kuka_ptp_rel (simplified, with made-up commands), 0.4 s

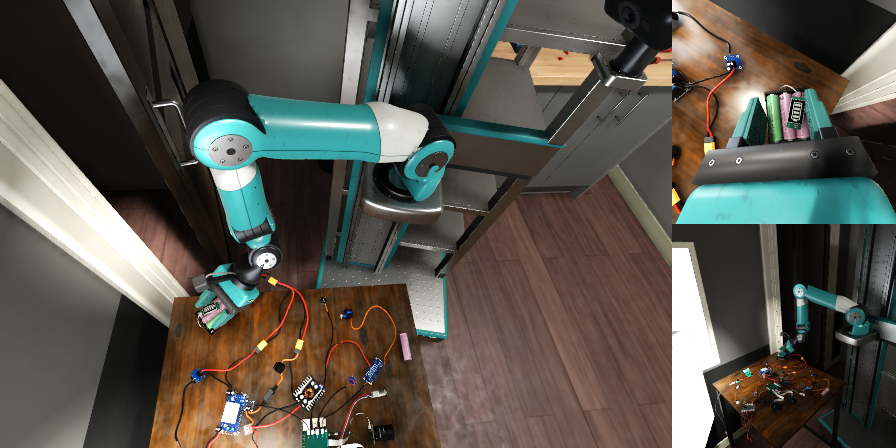R joints 62 64 125 -29 -57 135, 519 -466 724, 58 -54 -61, -61 -79 12, 48. Torso joints 624. Camera 710 -220 1462, -53 -1 -85, -14 99 7

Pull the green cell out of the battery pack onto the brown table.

PTP_REL {A1 -1.37, A2 -0.16, A3 0.50, A4 1.40, A5 -0.93, A6 1.93}
GRIP(48.4)
